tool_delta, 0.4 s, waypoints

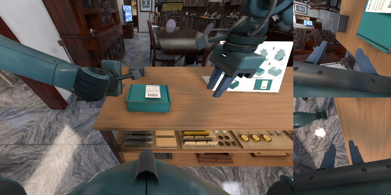R 218 191 251, 0 100 -1, 1 1 100, 32. L -104 209 370, 7 41 91, -3 91 -41, 69. Base. Head 0 42. Camera 1225, 0 67 74, 100 0 0

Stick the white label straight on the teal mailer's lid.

R500500500500500500500 L462496483500500500500 B500500500
